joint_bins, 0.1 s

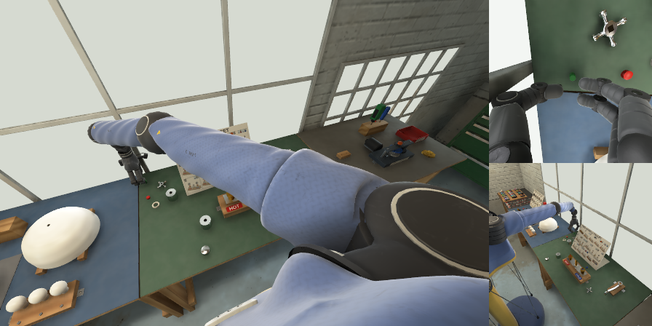R joints 82 -11 -132 23 -64 33 -32, 1004 46 41, -2 1 -100, -98 21 2, 23, tips 0 -23 158, 15 22 160, -15 23 160. Torso joints 878. Base. Camera 127 -48 846, 58 -40 -71, -57 -82 0

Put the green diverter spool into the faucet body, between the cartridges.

127 130 130 131 129 125 129 38 128 128 128 128 128 128 128 128 128 128 128 128 128
